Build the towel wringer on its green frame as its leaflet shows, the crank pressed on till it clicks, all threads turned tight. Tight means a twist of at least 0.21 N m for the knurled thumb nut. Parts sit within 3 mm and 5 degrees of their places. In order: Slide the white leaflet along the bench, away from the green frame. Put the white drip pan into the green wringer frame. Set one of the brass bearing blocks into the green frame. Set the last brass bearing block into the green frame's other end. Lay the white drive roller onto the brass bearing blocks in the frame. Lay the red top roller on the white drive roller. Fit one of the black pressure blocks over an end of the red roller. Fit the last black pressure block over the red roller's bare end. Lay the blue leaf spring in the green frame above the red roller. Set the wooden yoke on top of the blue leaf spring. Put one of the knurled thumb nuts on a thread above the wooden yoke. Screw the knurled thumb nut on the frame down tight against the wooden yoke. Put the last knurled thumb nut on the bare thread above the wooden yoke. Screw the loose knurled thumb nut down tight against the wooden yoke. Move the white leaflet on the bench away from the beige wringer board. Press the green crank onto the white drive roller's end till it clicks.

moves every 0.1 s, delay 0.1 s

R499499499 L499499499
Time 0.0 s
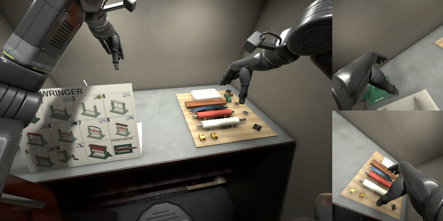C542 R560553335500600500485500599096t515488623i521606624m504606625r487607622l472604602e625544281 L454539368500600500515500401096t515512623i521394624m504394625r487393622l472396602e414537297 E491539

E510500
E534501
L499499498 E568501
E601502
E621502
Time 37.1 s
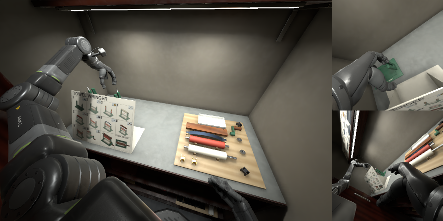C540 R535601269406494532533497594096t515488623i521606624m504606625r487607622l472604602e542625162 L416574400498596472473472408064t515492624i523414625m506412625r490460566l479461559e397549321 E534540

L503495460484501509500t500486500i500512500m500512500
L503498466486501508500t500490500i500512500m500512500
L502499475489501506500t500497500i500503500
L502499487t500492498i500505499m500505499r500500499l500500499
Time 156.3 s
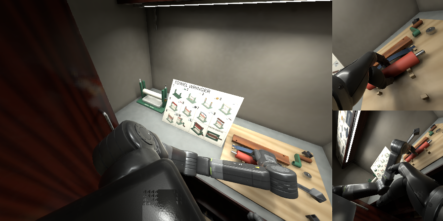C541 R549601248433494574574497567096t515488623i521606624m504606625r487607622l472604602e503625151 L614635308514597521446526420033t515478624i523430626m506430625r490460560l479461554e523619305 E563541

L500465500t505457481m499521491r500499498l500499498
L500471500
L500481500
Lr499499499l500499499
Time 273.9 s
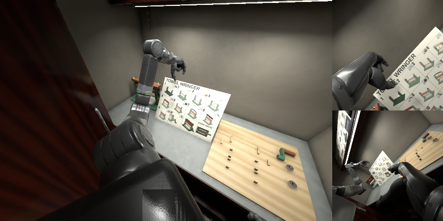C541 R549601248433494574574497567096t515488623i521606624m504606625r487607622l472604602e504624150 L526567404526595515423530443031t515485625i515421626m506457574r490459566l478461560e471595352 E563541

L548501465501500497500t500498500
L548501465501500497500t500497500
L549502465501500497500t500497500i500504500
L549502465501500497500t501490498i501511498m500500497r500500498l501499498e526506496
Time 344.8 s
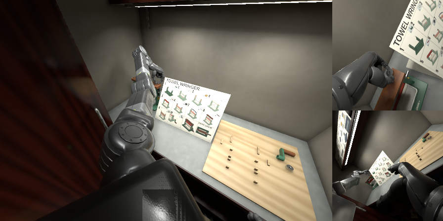C541 R549601248433494574574497567096t515488623i521606624m504606625r487607622l472604602e504624150 L488594439501600501403501475012t517473624i515436625m507455563r490457556l478458551e475562363 E563541

hold
Lt496486496
L501499499500500500500
hold
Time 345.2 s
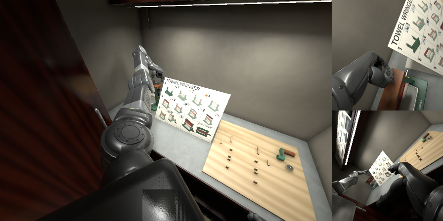C541 R549601248433494574574497567096t515488623i521606624m504606625r487607622l472604602e504624150 L488594439501600501403501477012t517473624i515436625m507455563r490457556l478458551e474561363 E563541

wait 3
Lt498493498i501506498
Lt501500500i500500501
Lt500501500i500499500
Lt500502500i500499500
Lt499502500i500498499
Lt499502500i500498500
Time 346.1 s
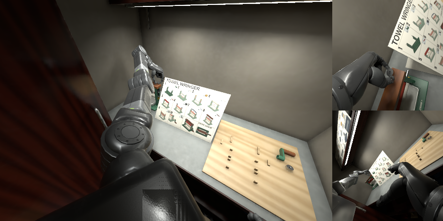C541 R549601248433494574574497567096t515488623i521606624m504606625r487607622l472604602e504624149 L488594439501600501403501477016t517475624i515434625m507455563r490457556l478458551e474560363 E563541

Li500498500
Li500498500m500501504r500502503l500502503
L503499499500494500500t499501500i500498500m500501507r500503504
L503499499500485500500i500498500m500502507r500502506l501502506
L502500498500477500500t499501500m500500506l501500504e517540495
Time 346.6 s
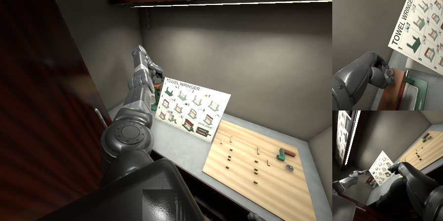C541 R549601248433494574574497567096t515488623i521606624m504606625r487607622l472604602e504624150 L488594439501600501404501472018t516476624i515431625m507456568r490459559l478460553e476566363 E563541

L501500498499474500500m500500504l501500502
L501499498499471500500r500500502l500500502
L501499499499461501500m500500502r500500502
L501499499499451501500r500500502
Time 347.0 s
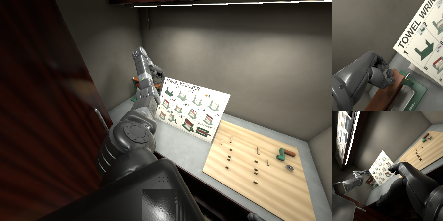C541 R549601248433494574574497567096t515488623i521606624m504606625r487607622l472604602e504624149 L488594439501600500421501439019t516477624i515430625m507457573r490460563l478460557e484580359 E563541

L502499499500446500500r500500502l500500502e535529485
L502499500500444500500r500500502
L503499500499444500500l501500501
L502499500499444501500
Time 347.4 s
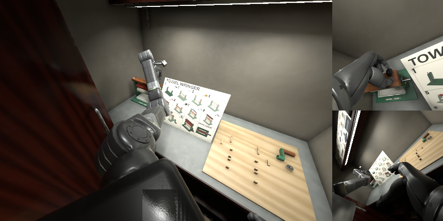C541 R549601248433494574574497567096t515488623i521606624m504606625r487607622l472604602e504624150 L488594439502600500483501401019t516477624i515430625m507457574r490460566l478460559e496590353 E563541

L502498500499445501500
L502498500500445501500
L502498500499444501500
L503499500499445501500
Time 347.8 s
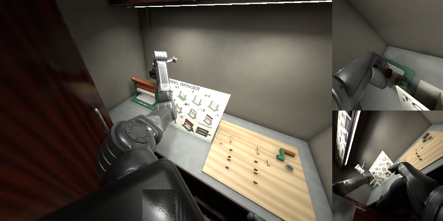C541 R549601248433494574574497567096t515488623i521606624m504606625r487607622l472604602e504624150 L487594439502600501555499417019t516477624i515430625m507457574r490460566l479460559e504587353 E563541

L502498500499448501500
L501498500500453501500
L500498499500468501500
L500498499
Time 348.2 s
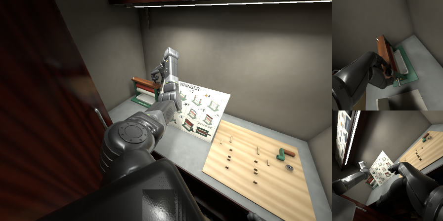C541 R549601248433494574574497567096t515488623i521606624m504606625r487607622l472604602e504624150 L488594439501600500596499471019t516477624i515430625m507457574r490460566l479460559e506572357 E563541

L500498499500497500500
L501498499
hold
Lt500496500i500504500
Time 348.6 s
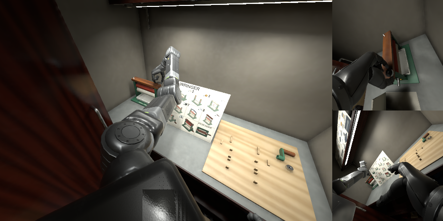C541 R549601248433494574574497567096t515488623i521606624m504606625r487607622l472604602e504624150 L488594439501600500597499477019t516477624i515430625m507457574r490460566l479460559e506570358 E563541

hold
Li500504500
Lt500497500i500504500
Lt499497500i500504500
Lt500499500i500502500
Lt500494498i501506498m500500498r500500498l500500499
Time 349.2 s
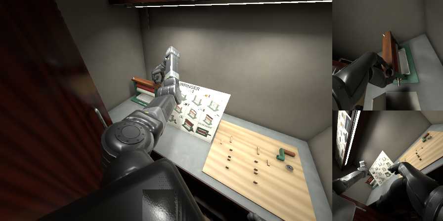C541 R549601248433494574574497567096t515488623i521606624m504606625r487607622l472604602e504624150 L488594439501600500597499477013t515473624i515434626m507457574r490460566l479460559e506570358 E563541

Lt501489497i502511496m500500497r500500497l500500497
L501499499500509500500t501489497i502512496m500500497
L501499499500526500500t500488497i501512497m500500497r500500497
L501499499500541500500m500500497r500500497l501499498
L501499499501547500500t500487497i501513497m500500497l501499498
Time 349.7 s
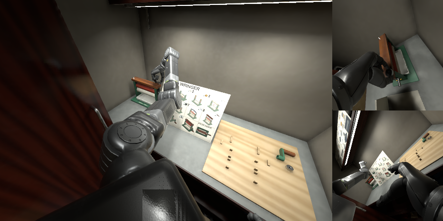C541 R549601248433494574574497567096t515488623i521606624m504606625r487607622l472604602e504624150 L488594439501600500586499449011t516472624i515435625m507457570r490460562l479460556e506580355 E563541

L501499499501549501500m500500497r500500497l501499498
L501499499501549501500m500500497l500500498
L501499499500549501500i502513496m500500497r500499497l500500498
L500499500500549500500t500490498i502511497m500500497l500500498
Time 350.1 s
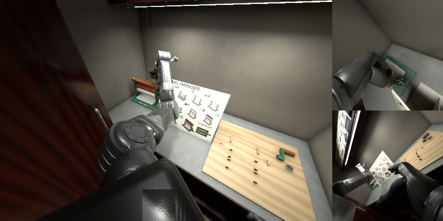C541 R549601248433494574574497567096t515488623i521606624m504606625r487607622l472604602e504624150 L488594439501600500536500407011t516472624i515435625m507457566r490459559l479459553e502589352 E563541

L500499500500549500500t500488497i502512496m500499498r500499498l500499498
L501499500501549500500t500487496i502512496m500499498r500499498
L501499499501546500500l500499499
L501499500501542500500i502511497m500499499r500499499
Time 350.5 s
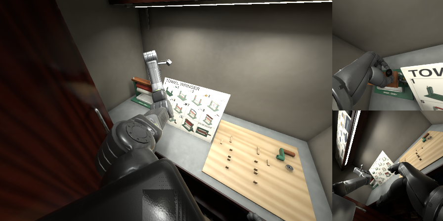C541 R549601248433494574574497567096t515488623i521606624m504606625r487607622l472604602e504624150 L488594439501600501472501404012t517473624i515436625m507456563r490458556l478458551e495588355 E563541

L501499500500539500500
L501499500500537500500
L501499500500536500500
L501499500500536500500
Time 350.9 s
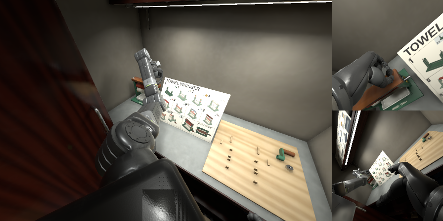C541 R549601248433494574574497567096t515488623i521606624m504606625r487607622l472604602e504624150 L488594439500600501428501431012t517473624i516436625m507455563r490458556l478458551e486581359 E563541

L501499500500535500500
L501499500500533500500t497486497r499499500
L502498500500529500500
L501499500500519500500
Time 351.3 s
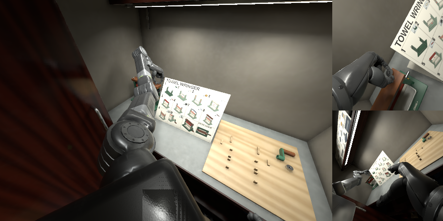C541 R549601248433494574574497567096t515488623i521606624m504606625r487607622l472604602e504624150 L488594439500600501405501469012t518473624i516436625m507455563r490457556l478458551e477566363 E563541

hold
hold
L501500499499500500500
hold
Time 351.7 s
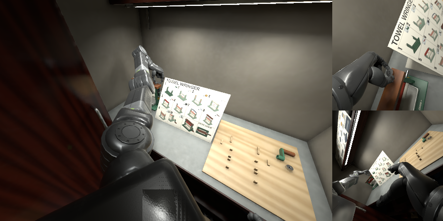C541 R549601248433494574574497567096t515488623i521606624m504606625r487607622l472604602e504624150 L488594439501600501403501477012t518473624i516436625m507455563r490457556l478458551e475561363 E563541

hold
hold
L502499499500500500500t496487496
hold
hold
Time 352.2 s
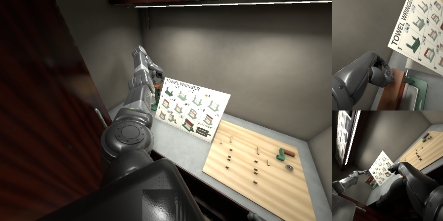C541 R549601248433494574574497567096t515488623i521606624m504606625r487607622l472604602e504624150 L488594439502600501403502477012t517473624i516436625m507455563r490457556l478458551e475561363 E563541

hold
Lt497490498i501508498
Lt499497499i500502499
Lt500501500i500499500
Lt500501500i500499500
Lt500501500i500498500
